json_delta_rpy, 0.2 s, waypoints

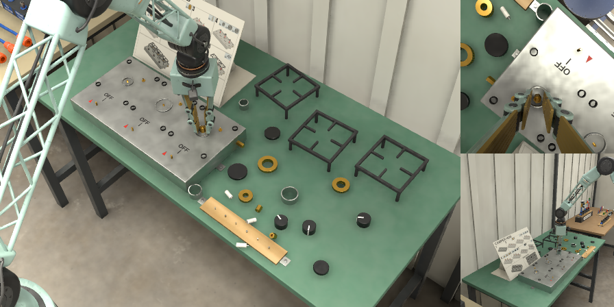R 805 132 87, 0 0 -100, -54 84 0, 25. Camera 22 -810 1435, 43 46 -78, 67 -74 -6

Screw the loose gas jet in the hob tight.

{"arm": {"position": {"x": 0.1, "y": 0.0, "z": -0.2}, "rotation": {"roll": 0.0, "pitch": 0.0, "yaw": 20.5}}}
